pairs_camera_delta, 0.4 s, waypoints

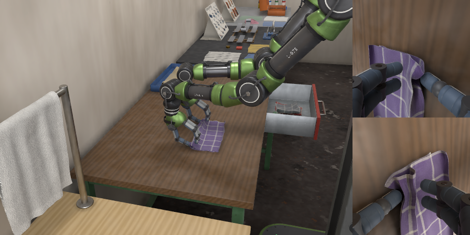R 126 8 1581, 61 77 19, 72 -44 -53, 23, tips 0 -20 146, 12 20 147, -12 19 147. L 66 97 1406, 61 77 19, -74 46 49, 22, tips 0 20 145, 12 -19 146, -12 -19 147. Base. Camera 1585, -3 -89 -45

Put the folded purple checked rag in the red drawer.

R: position x=-20 y=-20 z=-4 rotation rx=+3.7 ry=+1.4 rz=+6.1 grip=+1 thumb thumb_x=+0 thumb_y=+0 thumb_z=+0 index index_x=+0 index_y=+0 index_z=+0 middle middle_x=+0 middle_y=+0 middle_z=+0 | L: position x=-20 y=-21 z=-5 rotation rx=+0.5 ry=-5.1 rz=+4.5 grip=+1 thumb thumb_x=+0 thumb_y=+0 thumb_z=+0 index index_x=+0 index_y=+0 index_z=+0 middle middle_x=+0 middle_y=-1 middle_z=+0 | base forward=+0 left=+0 turn_left=+0.0
